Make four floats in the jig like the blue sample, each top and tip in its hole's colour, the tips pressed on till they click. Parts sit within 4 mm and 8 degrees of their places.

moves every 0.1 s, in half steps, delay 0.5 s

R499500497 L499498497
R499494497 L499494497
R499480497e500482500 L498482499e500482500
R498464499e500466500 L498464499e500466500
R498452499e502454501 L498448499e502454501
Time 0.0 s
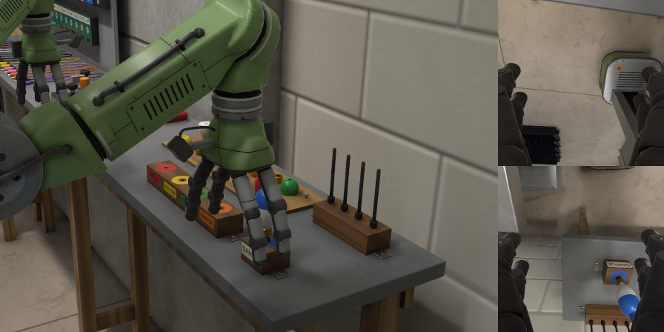C521 R499595440500600500439500579126t518426647i518574647m482574647r482426647e437560403 L399596572500600500561499421126t518574647i518426647m482426647r482574647e378558503

R499448497e502450501 L499444497e502450501
R499450497e500452500 L499450497e500452500
R499454497e500454500 L499454497e500454500
R498454499e500454500 L499456497e500456500
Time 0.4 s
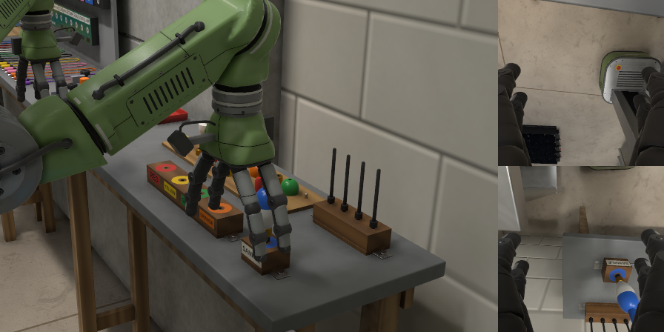C521 R499592440500600500439500579126t518426647i518574647m482574647r482426647e437559403 L399593572500600499561499421126t518574647i518426647m482426647r482574647e378557503

R499458497e500458500 L499456497e500458500
R499468497e499466497 L499468497e499466497
R499484497e501482498 L498482499e501480498
hold
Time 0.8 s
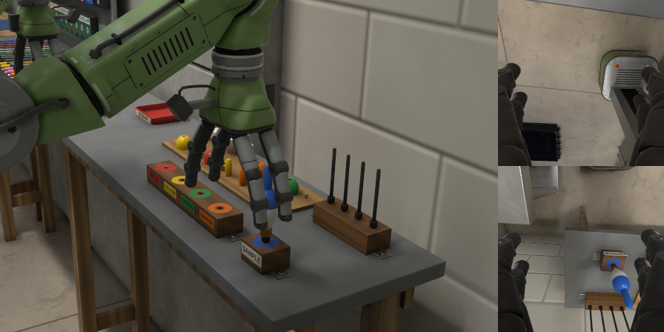C521 R499582440500600500439500579126t518426647i518574647m482574647r482426647e437548403 L398582572500600500561499421126t518574647i518426647m482426647r482574647e378547503

hold
hold
hold
R518498518500490500500t500502500i500498500m500498500r500502500 L522498482500518500500t500498500i500502500m500502500r500498500
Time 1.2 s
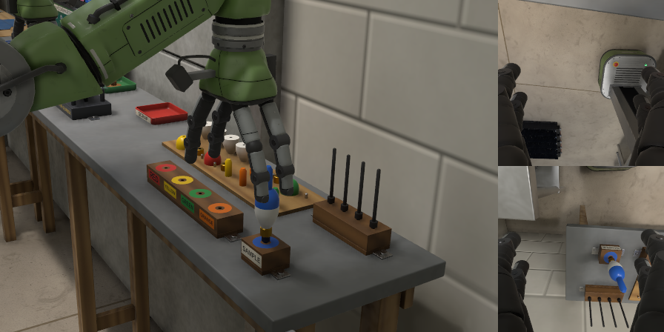C521 R499574440500600500439500579126t518426647i518574647m482574647r482426647e437540403 L399574572500600499561499421126t518574647i518426647m482426647r482574647e378538503

R539496538500480500500t500508500i500492500m500492500r500508500 L548498466500538500500t500492500i500508500m500508500r500492500
R559496556500472500500t500512500i500488500m500488500r500512500 L572498453500556500500t500488500i500512500m500512500r500488500
R570498566501468498500t500511500i500489500m500489500r500511500 L587498447500564500500t500489500i500511500m500511500r500489500
R578498572503464499500t500508499i500489499m500489499r500511499e576482554 L592500441500570500500t500492500i500511500m500511500r500489500
R577496574503464499500t500506500i500489500m500489500r500511500e577472556 L593498439500572500500t500494500i500511500m500511500r500489500
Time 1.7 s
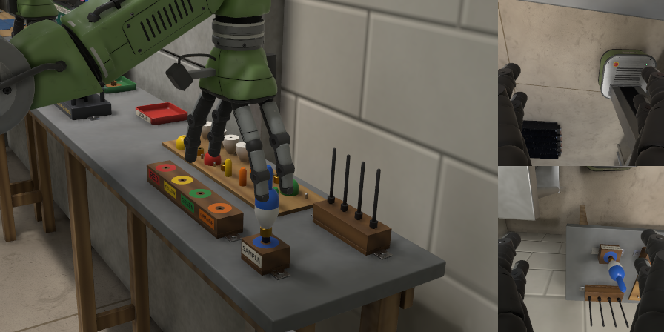C521 R499574440500600500439500579126t518426647i518574647m482574647r482426647e437539403 L399574572500600499561499421126t518574647i518426647m482426647r482574647e378537503

R570494571504466497500t500505500i500489500m500489500r500511500e572472554 L588498439498572499500t500495500i500511500m500511500r500489500
R563496563502468496500t500506500i500488500m500488500r500512500e563480549 L588498439498572499500t500495500i500511500m500511500r500489500
R549496549502474496500t500507500i500489500m500489500r500511500e551484541 L589496442499570497500t500493500i500511500m500511500r500489500
R537494538502482496500t500508500i500489500m500489500r500511500e539488530 L590498440499572497500t500492500i500511500m500511500r500489500
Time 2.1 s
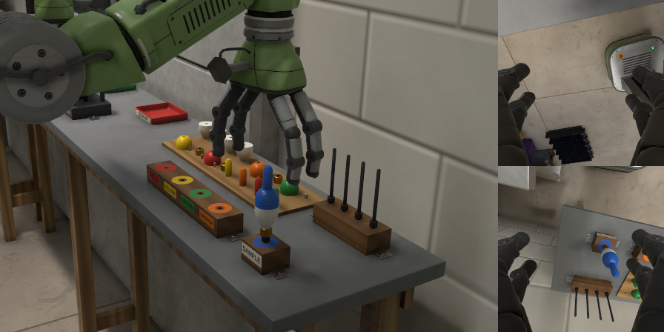C521 R509574451499600499425500567109t518438647i518562647m482562647r482438647e449537411 L412574564500600500529500404109t518562647i518437647m482437647r482563647e381537499

R519496521504490497500t500509500i500488500m500488500r500512500e522494518 L590498440498572499500t500491500i500512500m500512500r500488500
R506496505t500509500i500488500m500488500r500512500 L591496438500572500500t500491500i500512500m500512500r500488500
Rt500509500i500488500m500488500r500512500 L590496440501570498500t500491500i500512500m500512500r500488500
Rt500509500i500488500m500488500r500512500 L590498440499570497500t500492500i500512500m500512500r500488500
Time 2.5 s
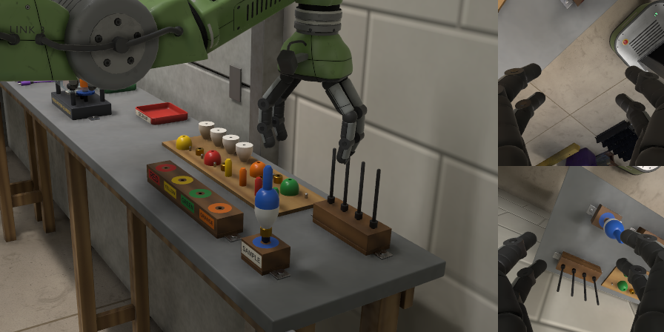C521 R525574466499600499411499546088t518445647i518549647m482549647r482451647e464531423 L432574552499600500476500403089t518555647i518450647m482450647r482550647e386534495

R498498499500500500500t500512500i500487500m500487500r500512500 L592496441498572499500t500490500i500512500m500512500r500487500
Rt500512500i500487500m500487500r500513500 L591496443498572499500t500488500i500506500m500506500r500494500
Rt500512500i500494500m500494500r500506500 L593498444499572497500t500488500i500506500m500506500r500494500
Rt500512500i500494500m500494500r500506500 L591498443499570497500t500488500
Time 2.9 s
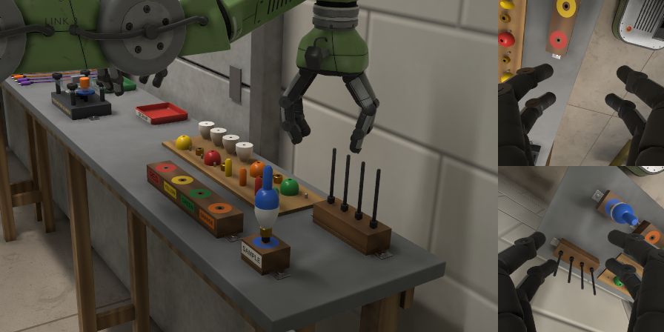C521 R530574472500600500408500538064t518455647i518536647m482536647r482464647e469529427 L452574540499600500430499428065t518545647i518463647m482463647r482537647e394532495

Rt500512500 L586496444501566498500t500492497i500516495m500516495r500485495
Rt500508497i500485495m500485495r500515495 L577496449499560497500t500498500i500501500m500501500r500499500
Rt500502500i500499500m500499500r500502500 L560496461499550497500t500498500
R496498498t500503499i500496498m500496498r500504498 L543498472499536497500
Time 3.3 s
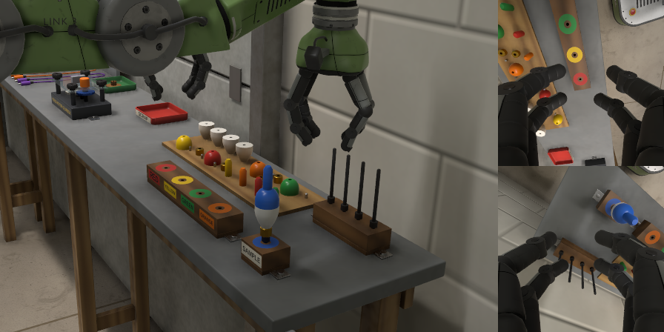C521 R530574471500600500408500538037t518469647i518521647m482521647r482478647e469530427 L472574528499600500404499473040t518533647i518476647m482476647r482523647e406529494

Rt500501501i500506502m500506502r500494502 L522498487499520497500
Lm500499500
Rt500500501 Lr500501500
hold
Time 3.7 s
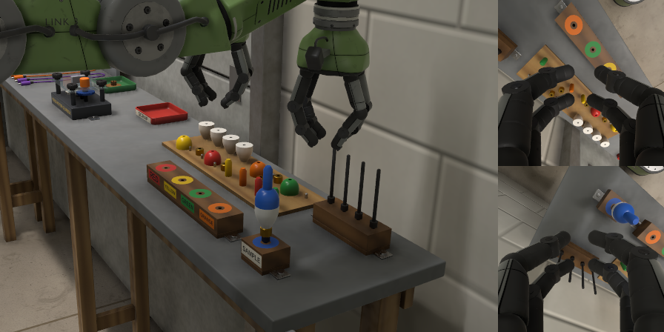C521 R530574471500600500408500538018t518482647i518516647m482516647r482484647e469530427 L489574518499600500401499516020t518521646i518485645m482485645r482515645e419524493

hold
hold
R496498498
L496498500
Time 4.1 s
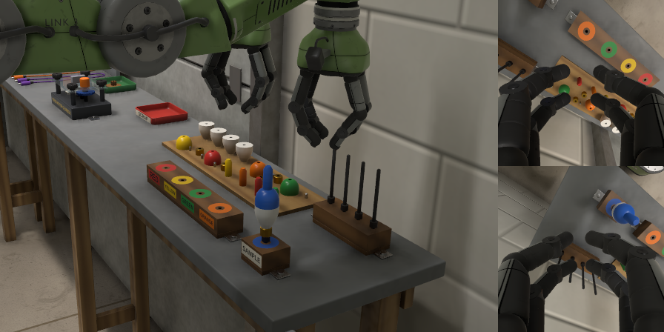C521 R530574471500600500408500538013t518484646i518514646m482514646r482486646e469530427 L498574513500600500408500538024t518520646i518480647m482480647r482520647e424522492

hold
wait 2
B502503499
B508512496
B517524491
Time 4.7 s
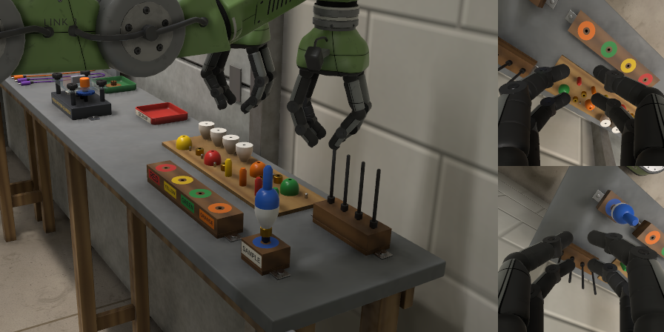C521 R530574471500600500408500538015t518484647i518515647m482515647r482485647e469530427 L498574513500600500407500538024t518520646i518480647m482480647r482521647e424523492

L496500509500500500500 B525536487
B530545485
B533550483
B534549483
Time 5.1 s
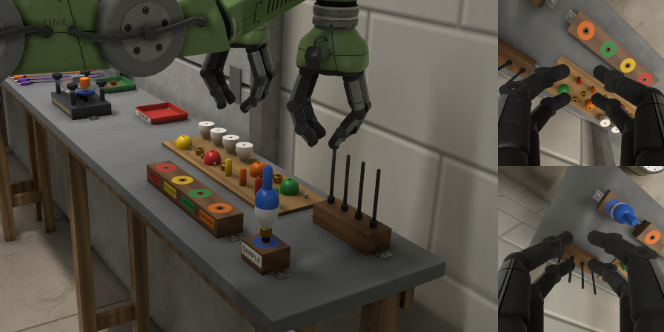C521 R530573471500600501408499538015t518484647i518515647m482515647r482485647e469530427 L497573513500600500407500538024t518520646i518480647m482480647r482521647e424523492

B531545484
B526537487
B518527490
B510513495
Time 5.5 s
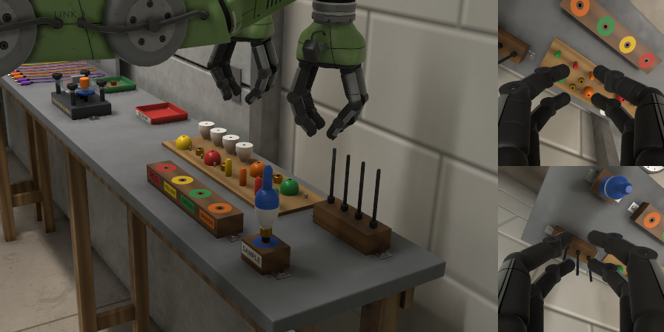C521 R530573482500600501409499541015t518484647i518515647m482515647r482485647e468530441 L499573525500600501409500541024t518520646i518480647m482480647r482521647e425523508

hold
hold
hold
hold
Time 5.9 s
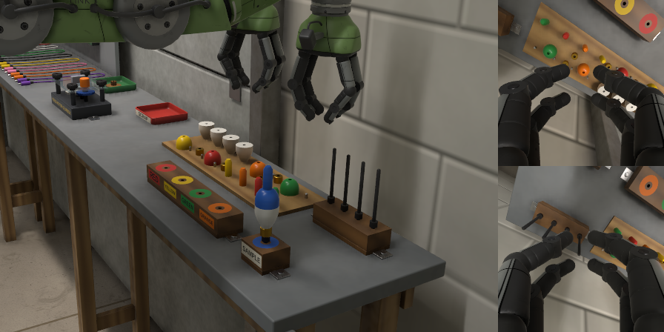C521 R532573502500600500411500546015t518484647i518515647m482515647r482485647e467530460 L503574547500600500411500545024t518520646i518480647m482480647r482521647e427523528

L499502508
hold
hold
hold
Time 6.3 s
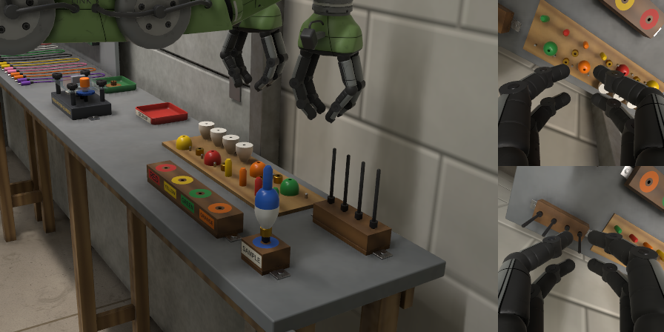C521 R532573501500600501411500546015t518484647i518515647m482515647r482485647e467530463 L503573546500600500411500546024t518520646i518480647m482480647r482521647e428523532

hold
hold
R509512504 L507522503505500498500
R523526511 L518550509509500495500
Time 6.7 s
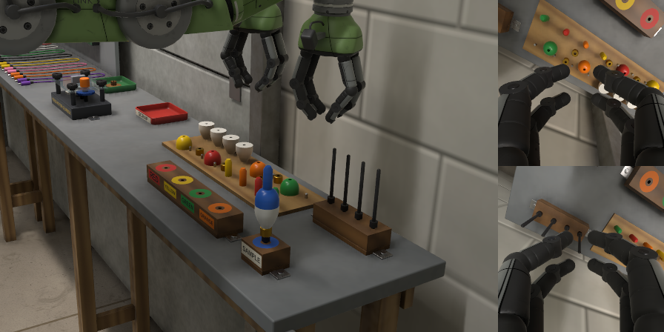C521 R532574503500600500411500546015t518484647i518515647m482515647r482485647e468530463 L504574547500600500411500546024t518520646i518480647m482480647r482521647e428523532

R535540516 L529574514514500492500
R540546518 L535586514516500491500
R539542515 L535592514517500489500
R532534511 L534592511518502488500
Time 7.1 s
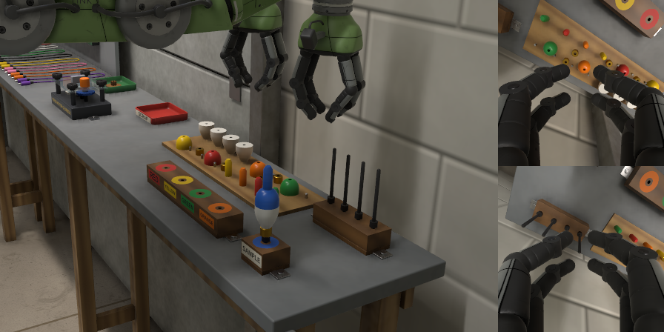C521 R532574502500600501411500546015t518484647i518515647m482515647r482485647e468530463 L504574547500600501411500546024t518520646i518480647m482480647r482521647e428523532

R520524508 L531582510515502489500
R511516504 L524568509513500490500
L517548507510500491500
L509532506507500494500
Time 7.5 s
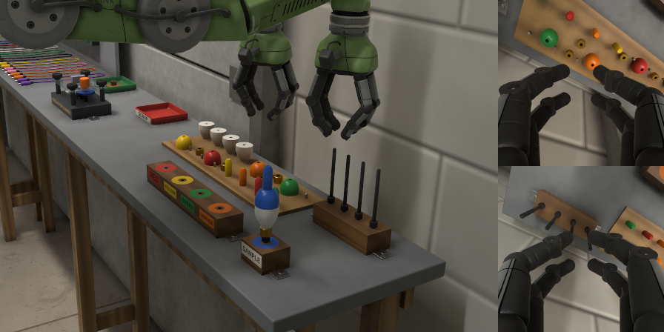C521 R540583506499600500411499546015t518484647i518515647m482515647r482485647e473531466 L511590550504599511411499546024t518520646i518480647m482480647r482521647e431529531

L503514503
L499504502
R497498501
hold
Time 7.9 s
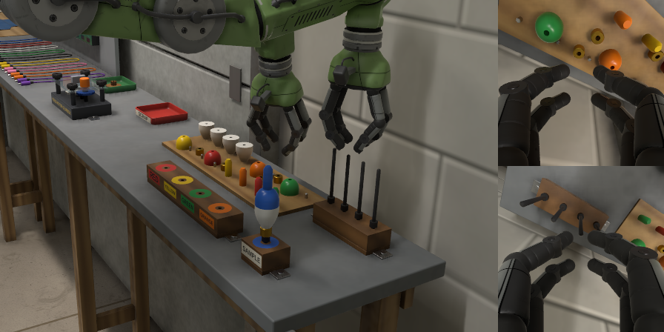C521 R545588507499600500411499546015t518484647i518515647m482515647r482485647e478532468 L517607553510597521411499546024t518520646i518480647m482480647r482521647e434535530

R497500501
R496512500
R497526503
R497530503
R497526501t500503500i500497500m500497500r500503500
R496518500t500505500i500495500m500495500r500505500
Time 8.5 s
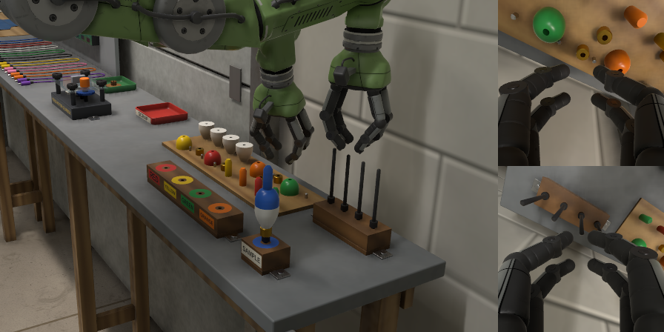C521 R545588507500600500411500546015t518484647i518515647m482515647r482485647e478532468 L519610554512597523411500546024t518520646i518480647m482480647r482521647e435536529

R496512500t500505500i500495500m500495500r500505500
Rt500505500i500495500m500495500r500505500
Rt500505500i500495500m500495500r500505500
Rt500505500i500495500m500495500r500505500
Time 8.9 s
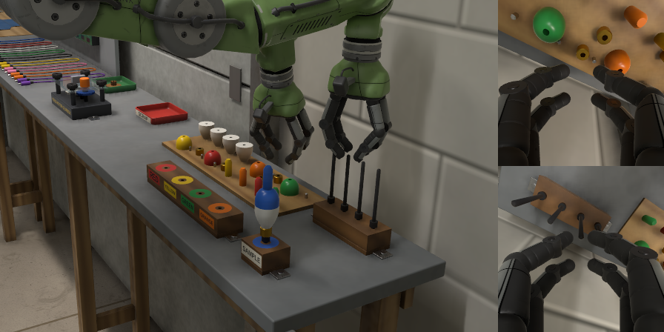C521 R545592508499600500411499546015t518484647i518515647m482515647r482485647e478534469 L519610554512597523411500546024t518520646i518480647m482480647r482521647e435536529

Rt500500499i500500499m500495500r500505500
Rt500504498i500493497m500496498r500504498
Rt500507497i500489495m500493496r500507496
R496486499t500507497i500490496
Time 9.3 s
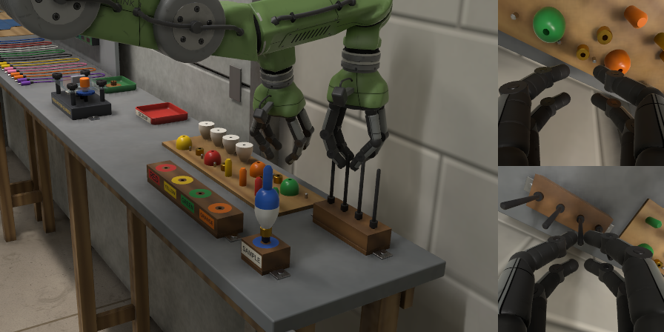C521 R545596508500600500411500546006t518489647i518511647m482511647r482489647e478535469 L519610554512597523411500546024t518520646i518480647m482480647r482521647e435536529

R496460499t500507497i500490496m500493496r500507496
R496434500m500493497r500507497
R493414502
R471422502
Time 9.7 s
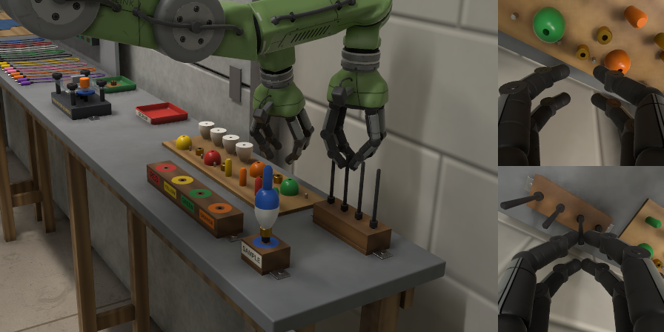C521 R545595508500600500411500546003t518491647i518510647m482507647r482493647e478535469 L519610554512597523411500546024t518520646i518480647m482480647r482521647e435536530

R437448501
R408480500
R397498500
R396512502
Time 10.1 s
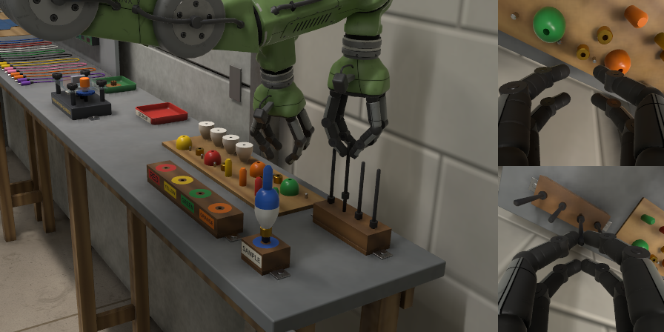C521 R545588508500600501411500546001t518492647i518509647m482506646r482494646e478532469 L519610554512597523411500546024t518520646i518480647m482480647r482521647e435536530

R396518502
R398524503
R398526503
R405526501
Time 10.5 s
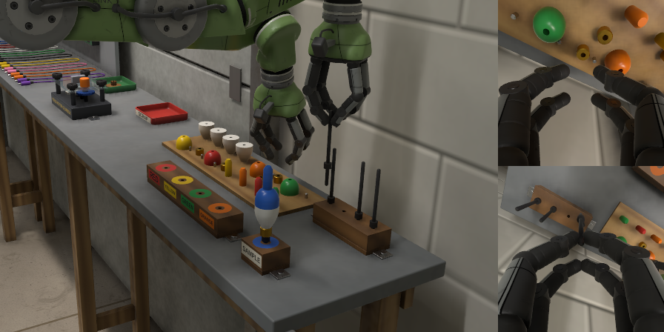C521 R534577508501600501411500546001t518492647i518509647m482506646r482494646e470532466 L519610554512597523411500546024t518520646i518480647m482480647r482521647e435536530

R416522501e452516475
R434518500e465510480
R454512501e479508488
R474508501e491506494
